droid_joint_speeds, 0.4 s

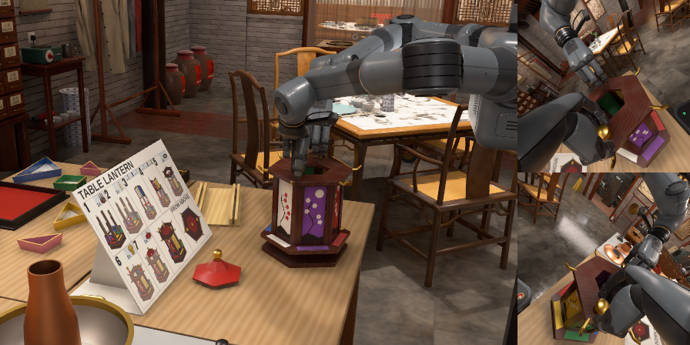R joints 78 61 -80 115 107 -45 -31, 493 -18 261, 1 0 -100, -4 100 0, 30, tips 17 24 124, 26 70 125, 6 69 124, -13 40 65. L joints 77 78 -84 114 118 -45 -42, 521 154 255, -1 1 -100, -16 99 1, 29, tips 16 -24 123, 26 -69 125, 6 -70 125, -13 -41 66. Torso joints 788. Base. Camera 287 1460 712, 23 -91 -33, -97 -26 3

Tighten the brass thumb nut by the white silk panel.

[-0.07, -0.46, 0.28, -0.68, 0.54, -0.98, -1.45, 0.69, 0.000, 0.000, 0.000, 0.000, 0.000, 0.000, 0.000, 0.000, 0.000, 0.000, 0.000, 0.003, 0.08, 0.23, -0.45, 0.54, -1.85, 0.51, 2.58, 0.70, 0.000, 0.000, 0.000, 0.000, 0.000, 0.000, 0.000, 0.000, 0.000, 0.000, 0.000, 0.000, 0.003, 0.000, 0.000, 0.000]
